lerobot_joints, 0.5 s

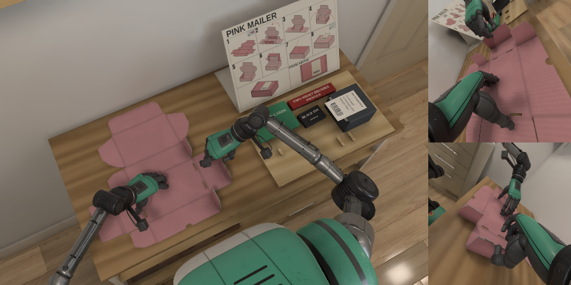R joints 39 46 -30 101 92 -78 -55, 469 -154 863, 1 13 -99, 8 99 13, 20, tips 17 24 104, 16 74 108, 6 43 74, -10 40 66, -21 39 59. L joints 60 48 -68 106 76 -53 -21, 474 68 815, 4 -2 -100, -35 94 -3, 96, tips 15 11 123, 22 -106 124, 4 -107 125, -13 -107 122, -28 -104 102. Torso joints 228. Base. Camera 39 92 2004, 39 -21 -90, -46 -89 1
{"right_j1.pos": 39.2, "right_j2.pos": 46.2, "right_j3.pos": -29.8, "right_j4.pos": 100.7, "right_j5.pos": 91.5, "right_j6.pos": -78.1, "right_j7.pos": -55.1, "right_grip.pos": 21, "right_thumb_x.pos": 16.9, "right_thumb_y.pos": 23.8, "right_thumb_z.pos": 103.7, "right_index_x.pos": 16.4, "right_index_y.pos": 74.4, "right_index_z.pos": 107.8, "right_middle_x.pos": 5.9, "right_middle_y.pos": 43.4, "right_middle_z.pos": 74.2, "right_ring_x.pos": -9.7, "right_ring_y.pos": 40.3, "right_ring_z.pos": 65.9, "right_little_x.pos": -20.9, "right_little_y.pos": 38.9, "right_little_z.pos": 59.4, "left_j1.pos": 60.1, "left_j2.pos": 47.9, "left_j3.pos": -67.6, "left_j4.pos": 105.7, "left_j5.pos": 75.8, "left_j6.pos": -52.5, "left_j7.pos": -20.8, "left_grip.pos": 100, "left_thumb_x.pos": 15.0, "left_thumb_y.pos": 11.3, "left_thumb_z.pos": 123.2, "left_index_x.pos": 21.5, "left_index_y.pos": -106.2, "left_index_z.pos": 124.0, "left_middle_x.pos": 4.3, "left_middle_y.pos": -107.2, "left_middle_z.pos": 125.0, "left_ring_x.pos": -12.5, "left_ring_y.pos": -106.9, "left_ring_z.pos": 121.6, "left_little_x.pos": -28.1, "left_little_y.pos": -104.4, "left_little_z.pos": 102.2, "t1.pos": 227.9, "forward.pos": 0.0, "left.pos": 0.0, "turn_left.pos": 0.0}

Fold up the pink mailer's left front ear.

{"right_j1.pos": 45.2, "right_j2.pos": 46.9, "right_j3.pos": -29.5, "right_j4.pos": 102.7, "right_j5.pos": 94.6, "right_j6.pos": -81.6, "right_j7.pos": -49.4, "right_grip.pos": 25, "right_thumb_x.pos": 16.7, "right_thumb_y.pos": 20.1, "right_thumb_z.pos": 106.1, "right_index_x.pos": 15.9, "right_index_y.pos": 74.2, "right_index_z.pos": 107.8, "right_middle_x.pos": 5.9, "right_middle_y.pos": 43.3, "right_middle_z.pos": 74.7, "right_ring_x.pos": -9.8, "right_ring_y.pos": 40.5, "right_ring_z.pos": 66.5, "right_little_x.pos": -20.6, "right_little_y.pos": 38.9, "right_little_z.pos": 59.4, "left_j1.pos": 59.4, "left_j2.pos": 47.0, "left_j3.pos": -68.7, "left_j4.pos": 103.7, "left_j5.pos": 75.9, "left_j6.pos": -52.6, "left_j7.pos": -22.1, "left_grip.pos": 91, "left_thumb_x.pos": 14.6, "left_thumb_y.pos": -5.6, "left_thumb_z.pos": 127.3, "left_index_x.pos": 21.6, "left_index_y.pos": -106.3, "left_index_z.pos": 124.0, "left_middle_x.pos": 6.0, "left_middle_y.pos": -97.6, "left_middle_z.pos": 127.1, "left_ring_x.pos": -12.5, "left_ring_y.pos": -106.9, "left_ring_z.pos": 121.6, "left_little_x.pos": -28.1, "left_little_y.pos": -104.4, "left_little_z.pos": 102.2, "t1.pos": 226.9, "forward.pos": 0.0, "left.pos": -0.2, "turn_left.pos": 0.0}
